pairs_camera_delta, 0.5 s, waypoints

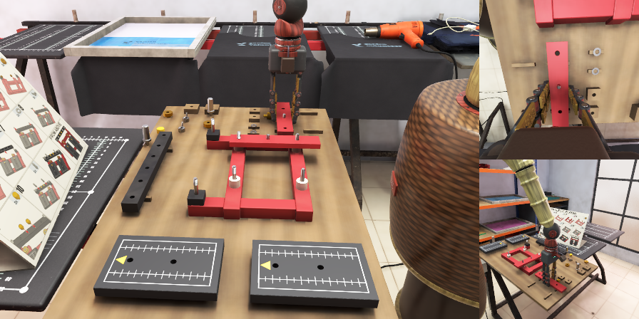R 121 -125 1060, 1 87 49, -100 -2 5, 39. Camera 461, -1 -87 -50

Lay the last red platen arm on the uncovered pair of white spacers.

position x=-5 y=-47 z=-64 rotation rx=+0.1 ry=+6.0 rz=+3.6 grip=-8
